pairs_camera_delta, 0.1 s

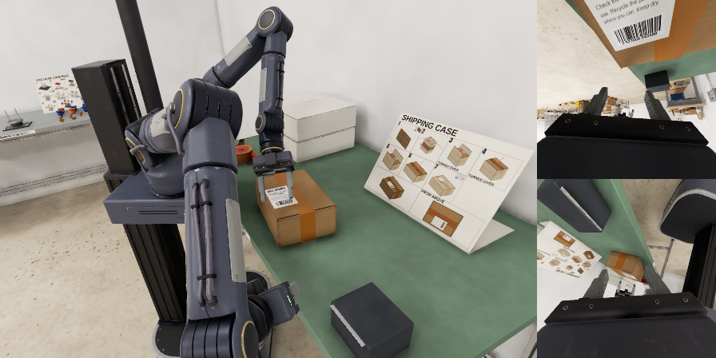R 14 213 560, 31 11 95, -86 45 23, 66. L 24 47 854, 9 94 -33, 97 -16 -17, 66. Base. Camera 621, -9 -87 -48

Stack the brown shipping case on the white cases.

R: position x=+0 y=+0 z=+1 | L: position x=-10 y=+2 z=+4 rotation rx=-3.2 ry=-7.3 rz=+4.2 | base forward=+0 left=+0 turn_left=+0.0
